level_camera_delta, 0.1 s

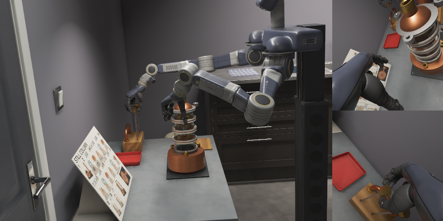R -212 527 2162, -3 100 -1, -95 -4 -31, 28, tips 15 25 124, 24 68 125, 7 68 125, -10 40 66, -22 40 60. L 7 458 1647, 0 100 0, 63 0 -78, 96, tips 15 12 123, 24 -106 124, 6 -106 125, -10 -41 66, -21 -39 60. Base. Camera 753, -2 24 97, 100 8 0

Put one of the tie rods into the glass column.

R500500500500500500480t501508499i500494500m500495500r500500500l500500499 L500500500500500500500t500500499i500500500m500500500r500500499l500500500 B500500500
